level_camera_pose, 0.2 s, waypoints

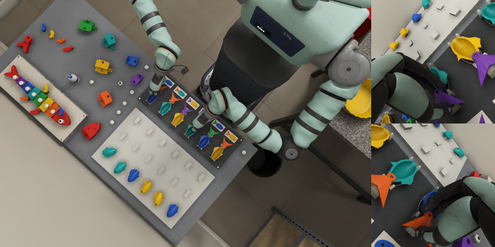R -110 997 235, -1 100 0, -60 0 -80, 20, tips 12 20 104, 20 52 105, 5 54 105. L 52 996 92, -1 100 -1, 68 1 73, 21, tips 13 -19 105, 20 -52 106, 5 -53 106. Base. Camera 1838, 0 100 9, 100 0 0
R473749309499600500440500420020t500500500i500500500m500500500 L513749273499600499568501573021t500500500i500500500m500500500 B500500500

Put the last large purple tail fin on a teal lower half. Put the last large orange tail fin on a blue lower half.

R472750309499600500440500420005t500510498i498497499m500493497 L513750273499600499568501573006t500488497i499505498m500506497
